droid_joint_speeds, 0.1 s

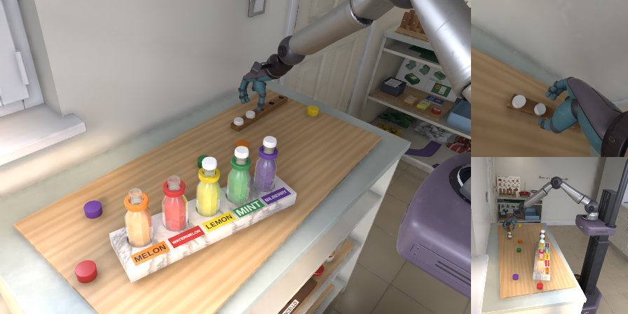R joints 26 65 13 67 -9 13 -8, 724 -181 918, 0 0 -100, 99 -13 0, 48, tips 15 15 125, 24 78 126, 6 78 125, -10 40 66, -22 39 60. Torso joints 791. Base. Camera 86 649 1491, 51 -62 -60, -73 -68 7

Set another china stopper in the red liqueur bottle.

[0.01, 0.07, 0.01, -0.03, -0.01, -0.04, -0.02, 0.50, 0.000, 0.000, 0.000, 0.000, 0.000, 0.000, 0.000, 0.000, 0.000, 0.000, 0.000, 0.000, 0.000, 0.000, 0.000, 0.000, 0.000, 0.000, 0.00]
